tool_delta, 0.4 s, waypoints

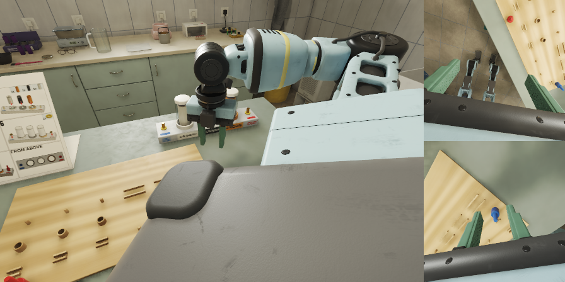R 1 360 431, 2 100 0, 97 -1 -24, 40. L -298 183 60, 0 100 0, 34 0 94, 110. Base. Head -70 40. Camera 500, 0 64 77, 100 0 0

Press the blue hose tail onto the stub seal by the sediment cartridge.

R452490534500500480500 L500500499 B500500500 E500500
